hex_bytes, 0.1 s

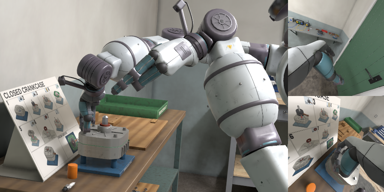R -168 397 1495, -1 100 -1, -6 1 100, 0, tips 22 45 133, 33 68 135, 9 54 81. L -33 148 998, -78 61 13, 14 -4 99, 68, tips 21 2 153, 21 -118 155, 9 -54 93. Base. Camera 1380, 1 17 99, 100 -7 0

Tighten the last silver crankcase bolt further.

7F87FB8048027FA99CFF980080080080080080080080D7F88008008008008008006E1800800800800800800800800800800800800
